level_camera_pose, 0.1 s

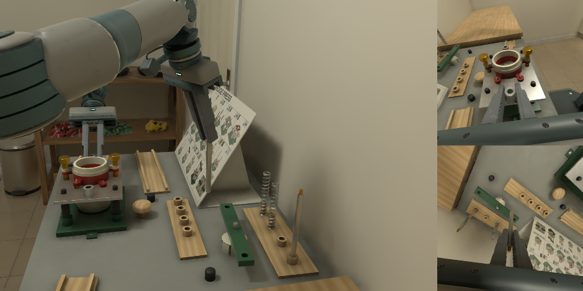R -11 259 763, 27 94 23, -66 1 75, 11. L -330 410 975, 20 56 -81, -97 1 -24, 24. Base. Camera 1326, 1 35 94, 100 -4 0
R497565441527594523434501575011 L418603494520556419403501476024 B500500500

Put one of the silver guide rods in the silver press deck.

R479561442526594523433500575000 L417603494520556420403501476014
